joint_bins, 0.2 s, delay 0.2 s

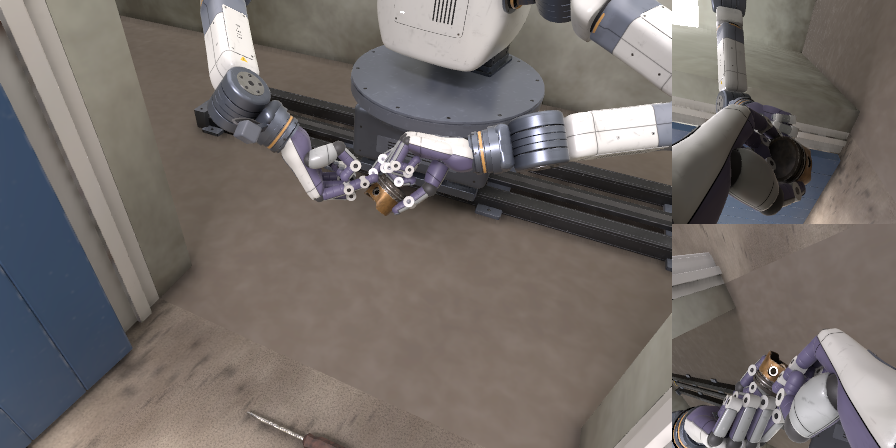R joints 93 9 -112 63 -21 59 -110, 527 147 324, -63 78 -4, 24 15 -96, 0, tips 21 44 80, 17 47 124, 6 44 75, -10 41 67, -22 39 60. L joints 43 70 -54 117 -62 24 91, 521 174 303, 64 -34 -69, 8 92 -38, 20, tips 16 -19 124, 16 -76 125, 6 -32 78, -10 -43 56, -22 -42 51. Torso joints 12. Base. Camera 1010 461 746, -58 -46 -67, -62 78 1

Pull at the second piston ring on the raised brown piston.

129 128 128 131 128 126 130 0 128 128 128 128 129 128 128 128 128 128 128 128 128 128 128 128 128 128 128 128 128 128 14 128 128 128 128 128 128 128 128 128 128 128 128 128 128 128 128 128 128 128
